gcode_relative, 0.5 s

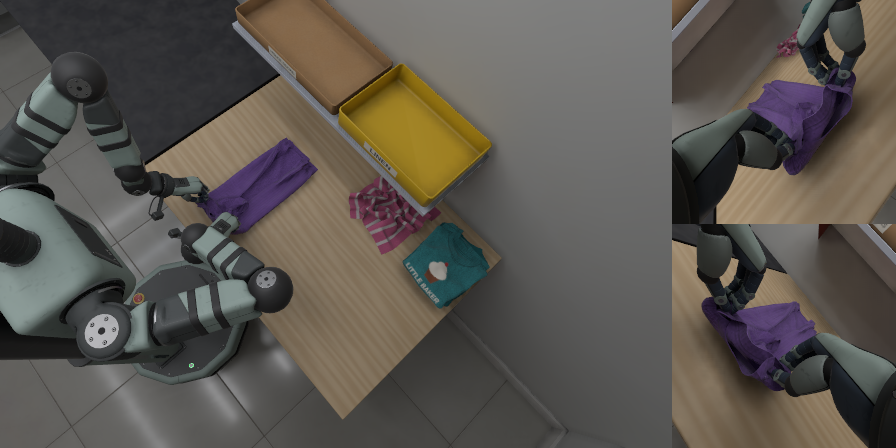R 368 -67 891, 2 16 -99, 97 24 6, 0, tips 14 37 102, 15 50 105, 3 48 105, -11 44 102. L 365 48 890, 2 -16 -99, -97 25 -6, 0, tips 13 -41 101, 14 -50 105, 3 -45 103, -11 -43 102. Base. Camera 317 -500 1963, 26 20 -95, 73 -68 6

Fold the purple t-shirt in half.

T1 G91 G1 X40.7 Y-0.3 Z47.0 A0.1 B-0.2 C0.0 S0.1
T2 G91 G1 X41.4 Y0.8 Z46.5 A0.1 B-0.4 C0.0 S0.0
